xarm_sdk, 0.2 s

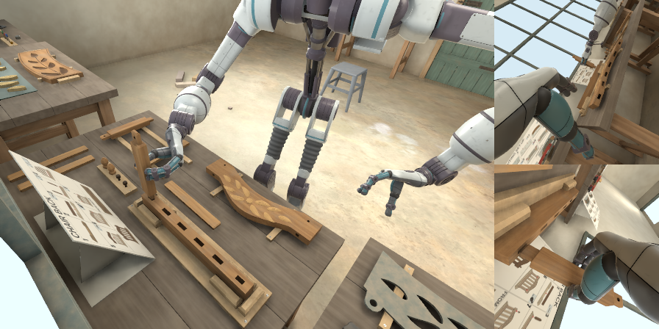R 683 -258 909, 97 -23 -1, 23 97 1, 37, tips 22 29 153, 35 86 155, 9 87 154. L 298 411 806, 73 -24 -64, -26 78 -58, 119, tips 21 14 152, 33 -129 154, 9 -130 154. Base. Camera 1083 277 1465, -69 -33 -65, -49 87 7
right.set_servo_cartesian([683.2, -258.3, 908.6, 131.0, 89.0, 117.4])
right.set_gripper_position(266)
right.move_thumb(22.2, 28.6, 153.4)
right.move_index(34.5, 85.9, 154.7)
right.move_middle(9.4, 86.7, 154.0)
left.set_servo_cartesian([298.4, 411.1, 806.5, -138.2, 30.4, -137.4])
left.set_gripper_position(850)
left.move_thumb(21.4, 13.7, 151.9)
left.move_index(33.2, -129.5, 153.7)
left.move_middle(8.9, -130.1, 154.5)
base.move(0.0, 0.0, 0.0)

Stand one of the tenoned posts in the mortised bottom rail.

right.set_servo_cartesian([684.0, -258.3, 900.2, 134.5, 89.1, 120.9])
right.set_gripper_position(162)
right.move_thumb(26.9, 68.7, 139.3)
right.move_index(31.5, 63.3, 148.0)
right.move_middle(8.1, 68.8, 147.4)
left.set_servo_cartesian([298.6, 411.3, 806.5, -138.1, 30.4, -137.4])
left.move_thumb(21.3, 13.5, 151.9)
left.move_index(32.4, -129.6, 153.6)
left.move_middle(8.4, -130.1, 154.5)
